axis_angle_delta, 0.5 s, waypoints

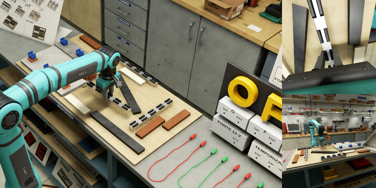R 536 116 923, 0 0 -100, -99 -17 0, 23. Camera -250 -962 2119, 51 55 -66, 77 -64 5

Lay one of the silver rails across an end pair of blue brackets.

position: -0.5 11.8 5.2; rotation: 0.00 0.00 1.00 21.3; gripper: 0.0
